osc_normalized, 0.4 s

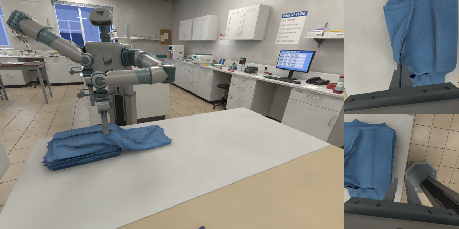R 397 66 202, 0 0 -100, -82 -58 0, 28. L 620 278 143, 2 1 -100, -81 -59 -2, 4. Base. Camera 1290 721 555, -91 -15 -38, -18 98 4

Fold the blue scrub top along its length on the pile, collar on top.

[0.000, 0.000, 0.000, 0.000, 0.000, 0.000, 0.57, 0.055, 0.050, -0.187, -0.008, 0.008, 0.003, 0.92, 0.000, 0.000, 0.000]
